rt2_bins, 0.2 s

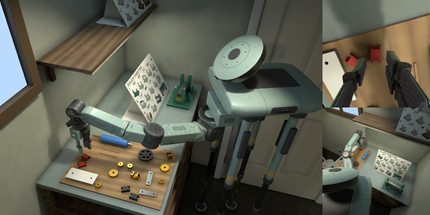R 878 34 85, 0 0 -100, -63 -77 1, 33. Base. Camera 653 1026 1082, -13 -78 -61, -99 14 3

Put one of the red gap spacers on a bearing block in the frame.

0 128 128 116 128 128 128 185 128 128 128
